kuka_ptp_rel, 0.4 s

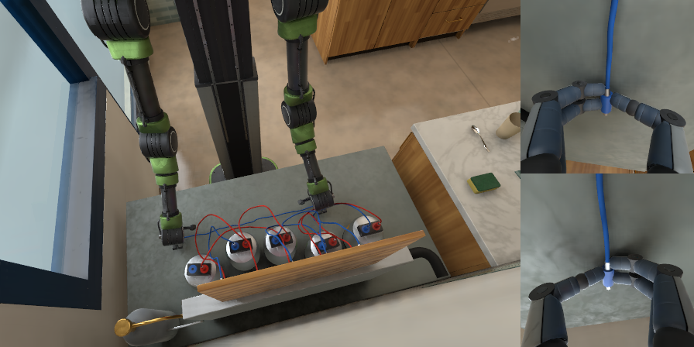R joints 7 16 35 -16 -85 -3, 413 -316 3, 9 -18 -98, 99 10 8, 6, tips 0 -12 126, 12 11 130, -12 13 130. L joints 13 6 49 -11 -91 2, 350 330 2, 5 19 -98, -99 -13 -7, 7, tips 0 12 127, 12 -11 130, -12 -13 130. Torso joints 821. Base. Camera 790 38 1250, -46 4 -89, 14 99 -3

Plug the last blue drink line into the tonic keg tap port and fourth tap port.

R: PTP_REL {A1 1.38, A2 -15.92, A3 27.75, A4 0.67, A5 -9.63, A6 -3.50}
R: GRIP(0.0)
L: PTP_REL {A1 -1.67, A2 -15.36, A3 25.13, A4 0.21, A5 -7.26, A6 -2.05}
L: GRIP(0.0)
